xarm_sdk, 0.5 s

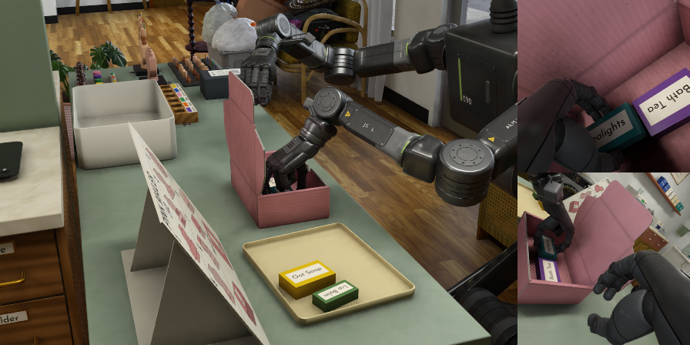R 574 -206 170, 20 32 -93, 50 78 37, 25, tips 15 27 124, 24 66 126, 6 67 125, -10 40 67, -21 39 59. L 605 59 36, 0 -3 -100, -100 1 0, 43, tips 15 -16 124, 24 -74 125, 7 -74 125, -10 -42 56, -22 -42 51. Base. Camera 996 1284 636, -24 -89 -39, -96 28 -3
right.set_servo_cartesian([574.1, -205.8, 170.4, 158.0, 0.1, 147.5])
right.set_gripper_position(219)
right.move_thumb(15.2, 26.8, 124.2)
right.move_index(24.1, 66.3, 125.7)
right.move_middle(5.9, 66.7, 125.3)
right.move_ring(-10.3, 39.8, 66.6)
right.move_little(-21.2, 39.2, 59.4)
left.set_servo_cartesian([605.0, 59.1, 36.0, -179.9, -1.9, -90.3])
left.set_gripper_position(383)
left.move_thumb(15.2, -15.6, 124.2)
left.move_index(24.3, -73.7, 125.3)
left.move_middle(6.8, -73.9, 125.5)
left.move_ring(-10.0, -42.4, 56.1)
left.move_little(-21.8, -41.7, 51.0)
base.move(0.0, 0.0, 0.0)

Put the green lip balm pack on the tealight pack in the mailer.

right.set_servo_cartesian([574.0, -206.0, 170.4, 158.0, 0.2, 147.6])
right.set_gripper_position(222)
right.move_thumb(15.3, 26.8, 124.3)
right.move_index(24.1, 66.4, 125.6)
right.move_middle(5.8, 67.1, 125.3)
right.move_ring(-10.4, 39.8, 66.3)
right.move_little(-20.9, 39.2, 59.4)
left.set_servo_cartesian([593.3, 78.4, 99.4, -180.3, -2.1, -88.8])
left.set_gripper_position(743)
left.move_thumb(15.1, 5.7, 124.3)
left.move_index(23.8, -97.5, 125.5)
left.move_middle(6.8, -97.7, 125.6)
left.move_ring(-9.9, -40.1, 62.2)
left.move_little(-21.7, -39.2, 56.4)
base.move(-0.1, -0.1, 0.0)
